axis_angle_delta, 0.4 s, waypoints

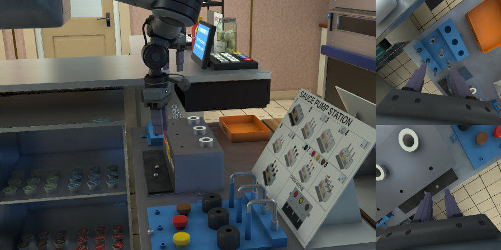R 325 -96 169, 4 -2 -100, -44 -90 0, 29. L 421 348 260, 0 0 -100, 70 -71 0, 55. Base. Camera 217 -1286 561, 15 94 -31, 99 -16 -2

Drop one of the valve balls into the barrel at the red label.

right position: -0.8 5.8 -5.2; rotation: -0.07 -0.26 0.96 21.0
left position: -0.6 3.5 1.3; rotation: -0.16 0.99 -0.01 0.4
base: 0.0 0.0 0.0
